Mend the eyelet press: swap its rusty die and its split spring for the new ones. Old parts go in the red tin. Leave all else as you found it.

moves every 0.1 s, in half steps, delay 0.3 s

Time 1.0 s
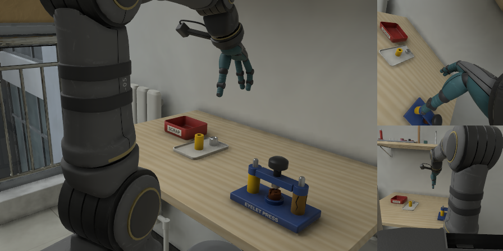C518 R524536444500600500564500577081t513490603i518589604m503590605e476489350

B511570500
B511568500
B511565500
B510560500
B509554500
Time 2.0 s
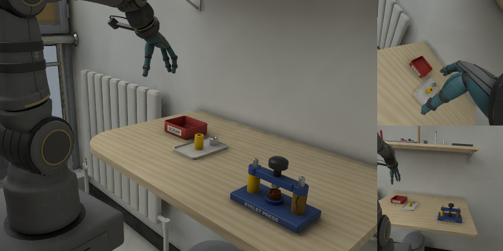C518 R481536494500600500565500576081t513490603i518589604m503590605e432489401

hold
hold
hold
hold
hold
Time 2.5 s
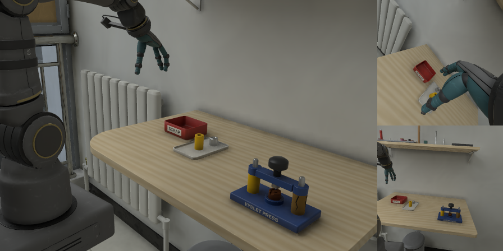C518 R476536500500600500565500576081t513490603i518589604m503590605e425489408

hold
R503500497
R510502491t500506501i500494501m500494500
R521504478t500511501i500489501m500488500
R540508458500502500500t500508501i500488501m500488500
R557512438500504500500t500505500i500496500m500495500
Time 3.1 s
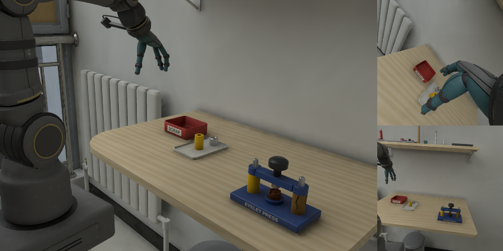C518 R476536499500600500565500576081t513490603i518589604m503589605e426489408

R572518422500504500500t500504500i500497500m500496500
R578520413500504500500t500509501i500495500
R583520409500504500500t500501500i500499500m500498500
R583520409500504500500t500508500i500496500m500497500
R584520408500506500500t501518499i500489500m500493500
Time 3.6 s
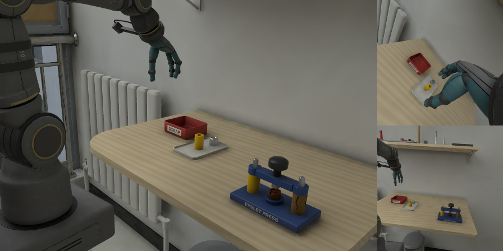C518 R488539487500600500566500575063t513501605i518576606m503577605e424489404

R584520408t500498500i500501500m500501500
R583520409497506500500m500503500
R583520409m500504500
R583522409500504500500t500495499
R583522407500504500500
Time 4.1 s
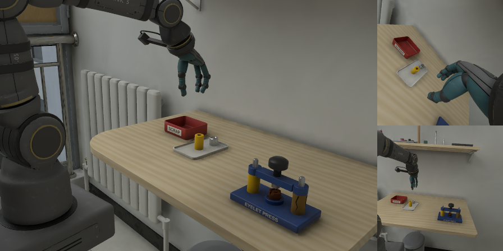C518 R505543468500600501568500573044t513514605i518568606m504572605e425489402

R584520408500506500500
R584520408
R583522409499504499500
R583522409499504499500
R583520409499506499500
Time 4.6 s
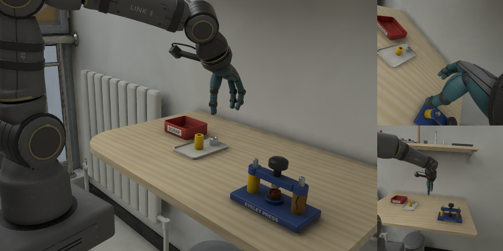C518 R525548445499600500571500570060t513503604i518575606m503576605e432489408

R580522412
R568528426500504500500
R551536443
R532538466
R515536484
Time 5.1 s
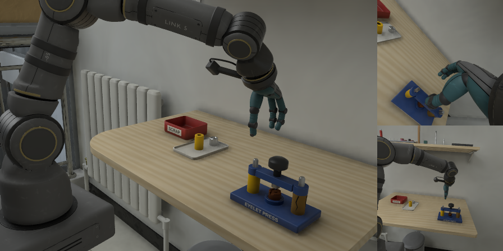C518 R542552426500600500573500568060t513503604i518575606m503576605e449493420

R504524496
hold
hold
hold
hold
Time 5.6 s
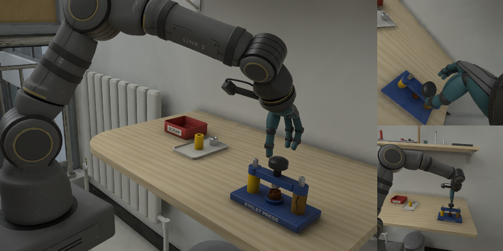C518 R549561418500600500574500567060t513503604i518575606m503576605e459498421

hold
R499514501499502499500t500506500i500497500m500495500
R497528503
R497538503t500506500i500497500m500495500
R499538501t500505500i500496500m500495500
R500526500t500505500m500495500
R500512500t500505500i500496500m500495500
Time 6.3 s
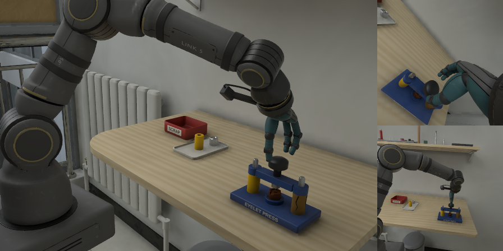C518 R549564418500600500575500567052t513507604i518573606m504572605e459497421

Rt500504500i500496500m500495500
Rt500504500i500495500m500495500
Rt500504500i500495500m500495500
Rt499500500i500494500m500495500
Rt500499500i500494500m500500499
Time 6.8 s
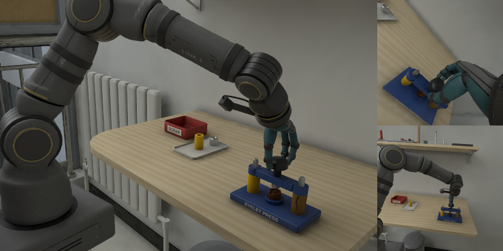C518 R549568418500600500575500567039t513514604i518567606m504564605e460498421

Rt500499500i500493500
Rt500504499i500497499m500498499
Rt501513498i500493498m500494499
Rt501514498i500492498
Rt501512498i500493498
Rt501513498i499492498m500495499
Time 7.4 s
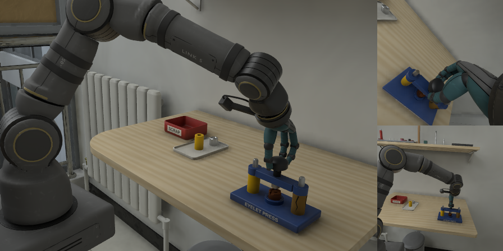C518 R549568418500600500575500567035t513514604i518560606m504562605e460498421

R500498500t501515497i499491498m500494499
R500488500
R500472500
R500444500t501516497i499490498
R501424501t501518496i499489497m501493497
R504422504t501520495i499487496m501492497
R507436510t502521495m501491497
R516470523
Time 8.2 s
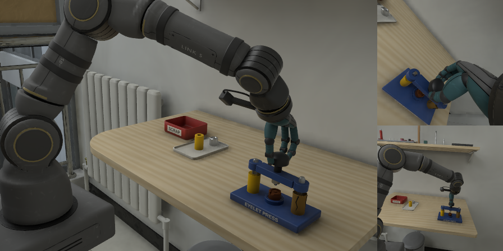C518 R549564418500600500574500567032t513515604i518559605m503561606e458497421

R526504538i500488497
R540536556
R547556568e544534533
R551568575e549542537
R551572575e549548537
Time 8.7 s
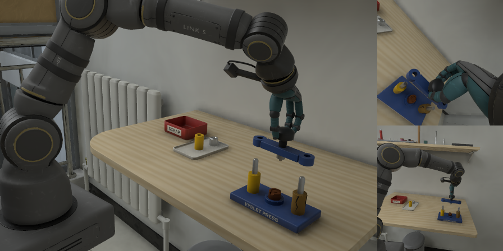C518 R551553421500600500575500567032t513515604i518559605m504560605e458497421

R545574562501500499500
R533574546
R517562525
R507544510
R501522501500500500500
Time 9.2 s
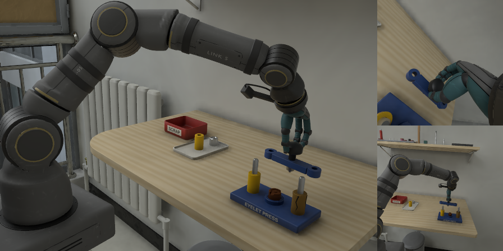C518 R562568437500600500574500567032t513515604i518559605m504560605e469507429

R500508500
hold
hold
hold
R500500500495500497500
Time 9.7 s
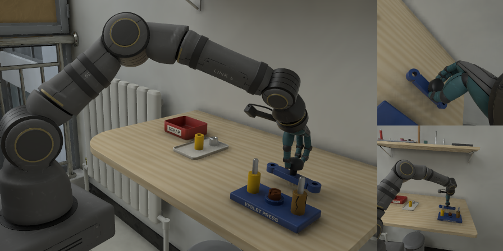C518 R565578441500600500574500567032t513515604i518559605m504560605e472511430

R499504501492500494500
R499508501493500495500
R500508500
hold
hold
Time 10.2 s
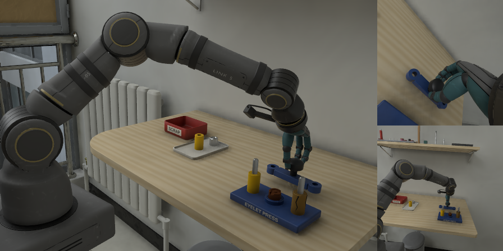C518 R565579441501600498574501567032t513515604i518559605m504560605e472510431

hold
R500502500t501511498i499494499m500496499
Rt500499500i500499500m500499500
Ri500501500m500501500
R500498500t500499500i500502500m500502500
R500484500t500499500i500502500m500503500
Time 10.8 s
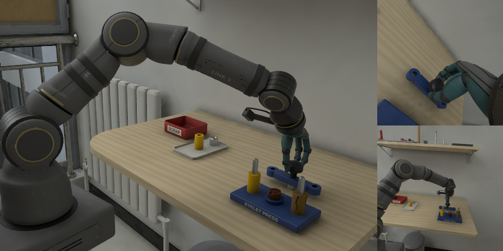C518 R565580441502600496574501567032t513515604i518559605m504561605e472510431

R500468500t500498500i500503500m500503500
R497448497t500495500i500507500m500506500
R492438491t500497500
R480452475
R467478454501500501500
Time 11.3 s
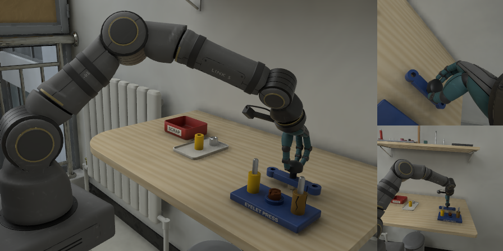C518 R565578441502600496575501567038t513512604i518562605m504564605e471510431

R453508430503500503500
R441524413504500504500t500501500e475470472
R438532413504500504500
R446532425
R466534450
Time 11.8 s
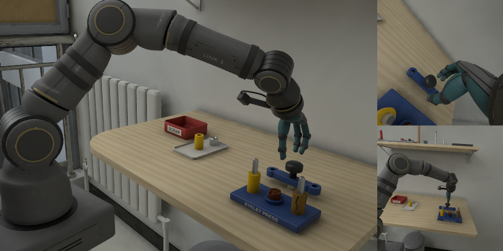C518 R559570433502600497574501567046t513509604i518568605m504569605e466504427

R482532474501500501500
R493522490
hold
hold
hold
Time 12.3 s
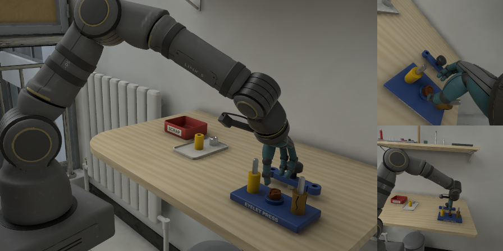C518 R549576419500600499574500567045t513510604i518568605m504569605e463500422

hold
hold
R501500501
R503500503
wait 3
R500512500t500503500i500497500m500497500
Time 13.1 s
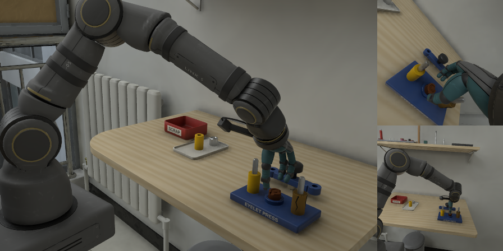C518 R549579418500600500574500567045t513510604i518568605m504569605e463500422

R500524500500498500500t500505500i500495500m500495500
R500534500t500505500m500495500
R500532500t500505500i500495500m500495500
R500522500t500504500i500495500m500495500
Rt500504500i500495500m500495500
Rt500504500i500495500m500495500
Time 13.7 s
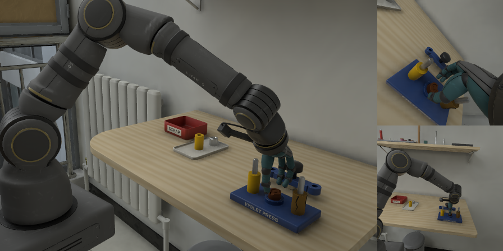C518 R549582418500600500574500567037t513514604i518564605m504565605e465501422

Rt500504500i500495500m500495500
Rt500504500i500495500m500495500
Rt500504500i500495500m500495500
Rt499500500i500495500m500500499
Rt500505499i499497499m500498499
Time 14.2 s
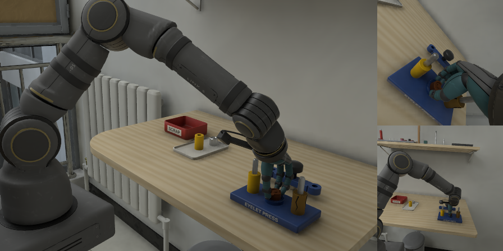C518 R549585418500600500574500567024t513520605i518556605m504557605e466502422

Rt501513496i499493497m500495498
Rt501517495i499491496m500494498
hold
Rm500494498
hold
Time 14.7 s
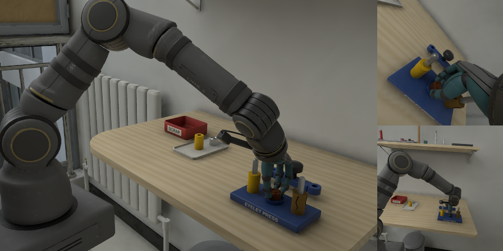C518 R549585418500600500574500567021t513521605i518553606m504555605e466502422

R501496501
R501486501
R500468500
R500438500
R499410501
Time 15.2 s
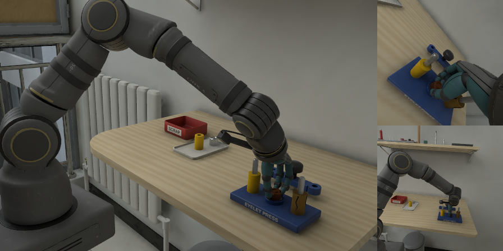C518 R549585418500600500574500567019t513522604i518553605m503555605e466502422

R498398504t501517495i499489497m500493498
R497402511t501519494i499488496
R489430529500496500500t502521493i499487495m501492497
R480460553500490500500
R469488582500482500500
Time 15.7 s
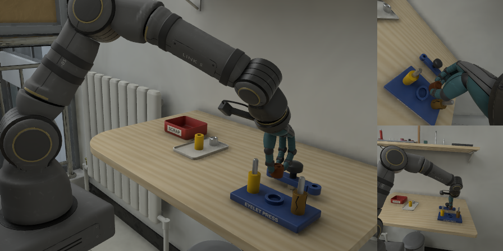C518 R548568418500600500574500567018t513522604i517553605m503555605e461498421

R459502604500476500500t501521493
R453512618500472500500e469490517
R453514621500472500500
R453514621500472500500
R453512621501472501500
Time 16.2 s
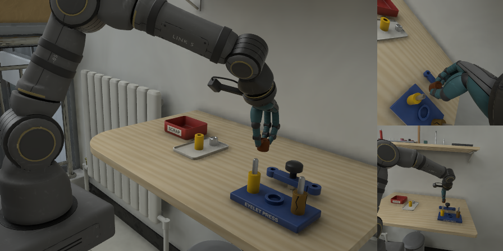C518 R542562434500600500566500576018t513522604i517552605m504554605e453495421

R453512621501472501500
R454512619500472500500
R454512619500472500500
R453512618500472500500
R451514619501472501500
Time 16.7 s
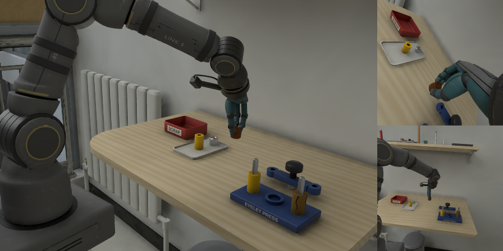C518 R531565462500600500547500588018t513522604i517552605m504554605e448494425

R453512621501472499500
R453514621501472499500
R454512619501472499500
R454512619501472501500
R454512619501474501500e507536558
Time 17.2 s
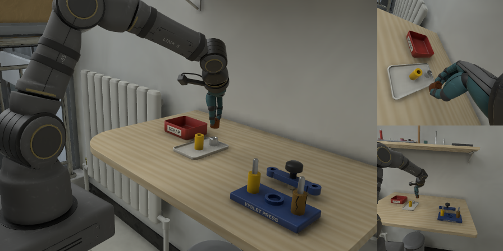C518 R520568490500600499526500597018t512522604i517552605m504554605e448496432

R453512618500474500500
R451512616501474499500
R459512604501476499500
R467516586503480500500
R480520556501486501500
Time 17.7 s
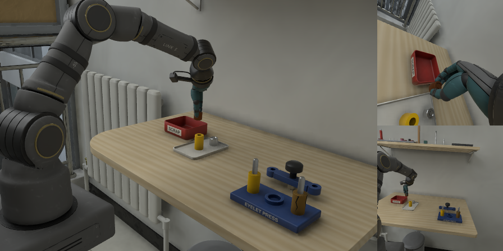C518 R509571518500600499505501600018t512522604i517552605m504554605e450503445

R489524529
R497518508
hold
R501500499
hold
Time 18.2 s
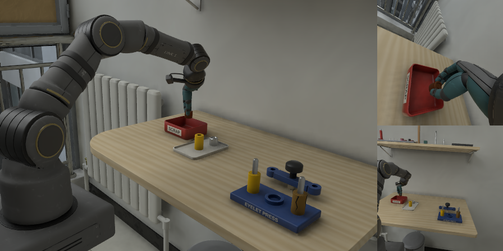C518 R503576533500600500492500600018t512522604i517552605m504554605e453512454

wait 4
R500498497
hold
hold
hold
R500504497
R497512494499500499500
R496526496i500488496m500492497
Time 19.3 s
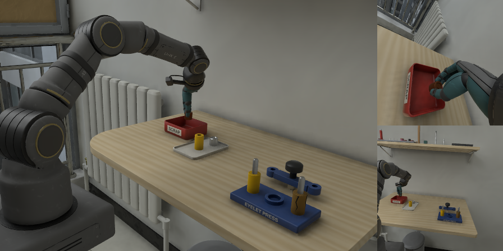C518 R503577533500600500492500600018t512522604i517552605m504554605e453512454

R497538497
R500548497
R501548499
R501540499
R500526500
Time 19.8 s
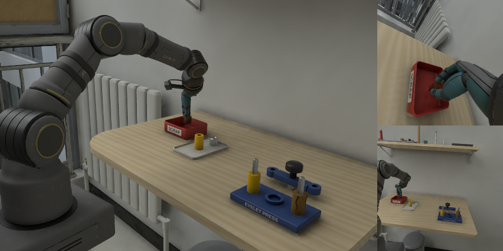C518 R502581532501600500492500600018t512523604i517552605m503554605e453512454

R501512499
hold
hold
hold
R500502500t501511497i500494498m500496498
